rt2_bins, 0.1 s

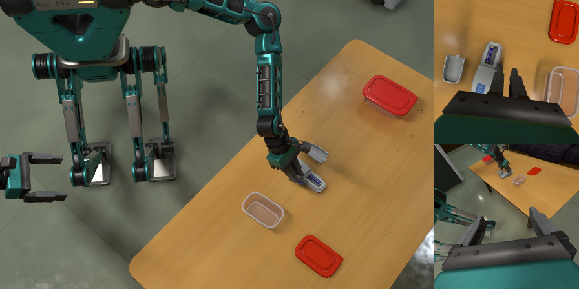R 467 -48 302, -16 85 -49, 98 18 -2, 94. L 388 589 64, 33 41 -85, 73 -68 -5, 16. Camera 1059 308 1367, -52 3 -85, 8 100 -1

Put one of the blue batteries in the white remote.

0 128 128 128 128 128 128 0 125 127 123 133 125 131 206
